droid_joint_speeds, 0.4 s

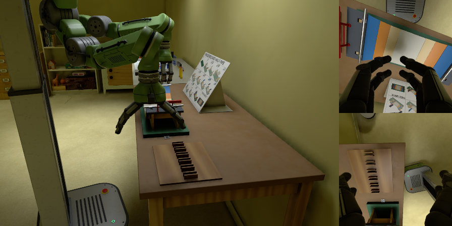R joints 62 -34 69 70 132 131 -95, 240 -500 940, 0 -2 -100, -97 25 0, 126, tips 19 -96 131, 18 96 132, -18 96 133, -18 -96 132. L joints -37 -4 75 28 43 -123 -9, 454 -84 975, -1 -1 -100, -3 100 -1, 18, tips 18 17 147, 18 -17 147, -18 -17 147, -18 17 146. Torso joints 818. Base. Camera 28 -1123 1259, 37 85 -37, 92 -40 0

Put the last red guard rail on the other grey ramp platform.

[0.00, 0.00, 0.00, 0.00, 0.00, 0.00, 0.00, 0.00, 0.000, 0.000, 0.000, 0.000, 0.000, 0.000, 0.000, 0.000, 0.000, 0.000, 0.000, 0.000, 0.64, -0.18, 0.15, -0.02, 0.02, -0.01, 0.23, 0.86, 0.000, 0.000, 0.000, 0.000, 0.000, 0.000, 0.000, 0.000, 0.000, 0.000, 0.000, 0.000, 0.000, 0.000, 0.000, 0.000]
